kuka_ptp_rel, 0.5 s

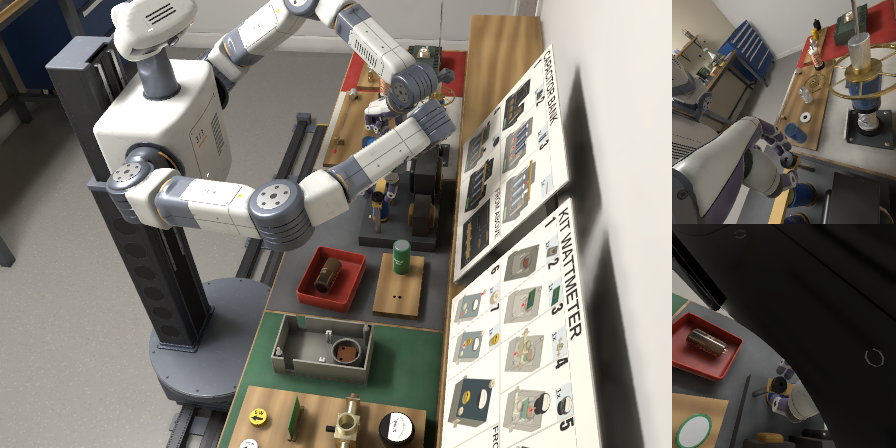R joints 100 18 -87 64 132 -113 -106, 524 -82 145, 0 0 -100, -95 30 0, 30, tips 15 24 124, 24 69 126, 6 70 125, -10 40 66, -22 39 59. L joints 130 1 -140 71 143 -106 173, 524 119 145, 0 0 -100, 68 -73 0, 30, tips 16 -24 124, 24 -69 126, 6 -69 125, -10 -40 66, -21 -39 59. Torso joints 547. Base. Camera 673 -1024 986, -18 70 -69, 98 19 -7

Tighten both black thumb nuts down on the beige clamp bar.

R: PTP_REL {A1 0.08, A2 0.46, A3 0.00, A4 0.65, A5 -0.17, A6 0.73, A7 0.85}
R: GRIP(17.4)
R: SET_thumb({thumb_x 0.0, thumb_y 5.6, thumb_z 0.0})
R: SET_index({index_x -0.1, index_y -10.5, index_z 0.1})
R: SET_middle({middle_x 0.0, middle_y -8.9, middle_z 0.0})
L: PTP_REL {A1 0.06, A2 0.02, A3 0.25, A4 0.30, A5 -0.67, A6 0.10, A7 -0.73}
L: GRIP(17.1)
L: SET_thumb({thumb_x -0.5, thumb_y -6.5, thumb_z 0.0})
L: SET_index({index_x 0.1, index_y 8.1, index_z 0.2})
L: SET_middle({middle_x 0.0, middle_y 8.6, middle_z 0.1})
